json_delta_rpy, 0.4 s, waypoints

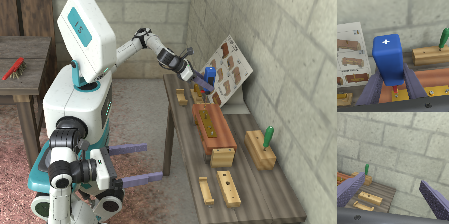R 352 -388 1182, 91 41 -7, 41 -91 6, 128. L 562 249 1078, 80 19 -57, 23 -97 1, 42. Base. Camera 399 -1190 1944, -1 81 -58, 100 6 7

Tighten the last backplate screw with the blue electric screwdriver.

{"right": {"position": {"x": 0.0, "y": -0.2, "z": -0.5}}, "left": {"position": {"x": 13.2, "y": -67.4, "z": 28.8}, "rotation": {"roll": 0.6, "pitch": 0.0, "yaw": -1.9}, "grip": 0.01}}
